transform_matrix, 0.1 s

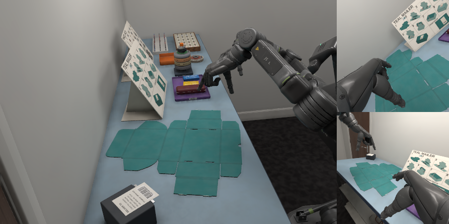R 450 -347 1055, 10 58 -81, 89 31 33, 96, tips 15 -12 123, 24 105 124, 6 106 125, -10 40 67, -22 39 60. L 576 -27 1126, 9 -4 -100, -97 22 -10, 72, tips 15 12 123, 15 -106 124, 6 -44 75, -10 -40 66, -21 -39 60. Base. Camera 747 1003 1617, 1 -88 -48, -100 4 -8
right matrix: -0.444 0.891 0.099 0.450 0.752 0.310 0.582 -0.347 0.487 0.333 -0.807 1.055; gripper: 0.096; thumb: 0.015 -0.012 0.123; index: 0.024 0.105 0.124; middle: 0.006 0.106 0.125; ring: -0.010 0.040 0.067; little: -0.022 0.039 0.060
left matrix: -0.220 -0.972 0.087 0.576 -0.975 0.217 -0.044 -0.027 0.024 -0.095 -0.995 1.126; gripper: 0.072; thumb: 0.015 0.012 0.123; index: 0.015 -0.106 0.124; middle: 0.006 -0.044 0.075; ring: -0.010 -0.040 0.066; little: -0.021 -0.039 0.060
base: 0.000 0.000 0.000

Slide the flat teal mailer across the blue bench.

right matrix: -0.522 0.847 0.099 0.470 0.657 0.326 0.680 -0.326 0.543 0.420 -0.727 1.054; middle: 0.005 0.106 0.125; ring: -0.010 0.040 0.066; little: -0.021 0.039 0.060
left matrix: -0.261 -0.960 0.104 0.593 -0.965 0.256 -0.059 -0.012 0.030 -0.116 -0.993 1.115; middle: 0.006 -0.043 0.075
